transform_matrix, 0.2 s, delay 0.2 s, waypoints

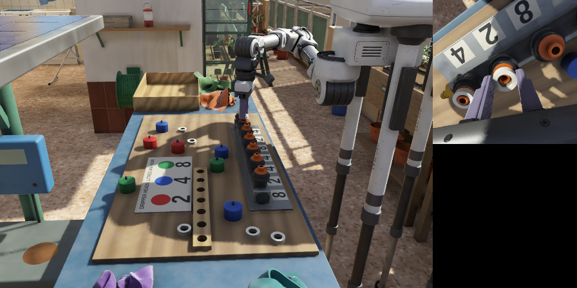R 519 -53 116, 0 1 -100, 23 97 1, 31. Base. Camera 576 1125 548, 3 -91 -42, -100 -3 0
matrix: -0.972 0.233 0.003 0.519 0.233 0.972 0.006 -0.053 -0.002 0.006 -1.000 0.116; gripper: 0.031
base: 0.000 0.000 0.000

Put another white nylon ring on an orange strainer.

matrix: -0.974 0.227 -0.003 0.519 0.227 0.974 -0.003 -0.053 0.002 -0.004 -1.000 0.108; gripper: 0.025
base: -0.001 0.000 0.000
